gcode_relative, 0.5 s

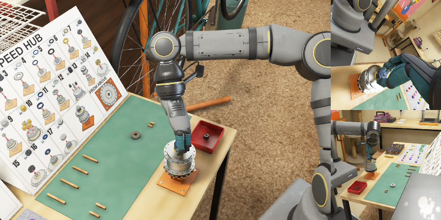R 375 139 123, 0 0 -100, -84 54 0, 21, tips 13 22 105, 20 55 105, 5 55 105. Camera 14 538 722, 53 -51 -68, -69 -72 1

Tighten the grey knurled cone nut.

G91 G1 X0.1 Y0.3 Z0.2 A-0.1 B0.0 C-39.6 S4.4
M100 (thumb) 0.1 4.5 -1.4
M100 (index) -0.3 -3.5 -1.0
M100 (middle) 0.1 -2.0 -0.4
